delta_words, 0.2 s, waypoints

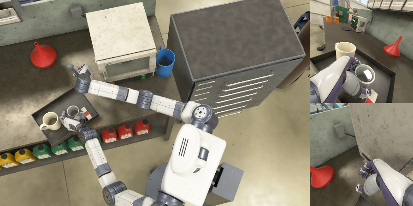R -368 1625 767, -61 75 26, 58 20 79, 26, tips 15 26 124, 21 68 125, 4 67 125, -13 68 122, -27 70 109. L -399 1741 571, -3 64 77, 100 0 4, 75, tips 15 -2 124, 21 -92 126, 4 -92 125, -13 -92 122, -28 -93 108. Base. Camera 1794, 3 94 34, 100 -3 0

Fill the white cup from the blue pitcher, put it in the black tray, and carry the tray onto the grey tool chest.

R right 0t500500500i500500500m500500500r500500500l500500500 L right 1 up 16 near 10 tipaway 0 open 1t500500500i500500500m500500500r500501500l500500500 B500500500
